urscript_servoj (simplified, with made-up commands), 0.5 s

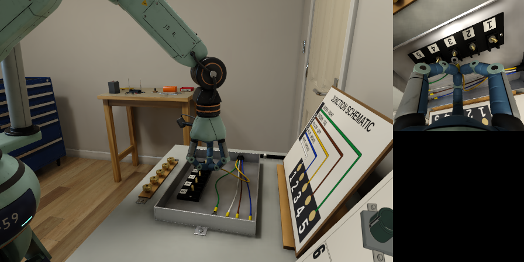R joints -25 40 91 -4 43 -11, 487 238 40, 0 1 -100, 78 63 0, 4, tips 0 -10 132, 10 6 133, -8 3 132. Torso joints 290. Base. Camera 622 -348 343, -26 91 -31, 96 26 -3
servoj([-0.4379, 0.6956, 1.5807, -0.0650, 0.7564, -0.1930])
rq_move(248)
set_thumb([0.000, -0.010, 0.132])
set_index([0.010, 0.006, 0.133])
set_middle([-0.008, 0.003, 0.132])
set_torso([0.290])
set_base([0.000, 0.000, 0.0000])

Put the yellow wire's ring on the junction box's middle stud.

servoj([-0.4370, 0.7030, 1.5842, -0.0702, 0.7448, -0.1869])
rq_move(255)
set_thumb([0.000, -0.007, 0.131])
set_index([0.004, 0.002, 0.129])
set_middle([-0.004, 0.003, 0.129])
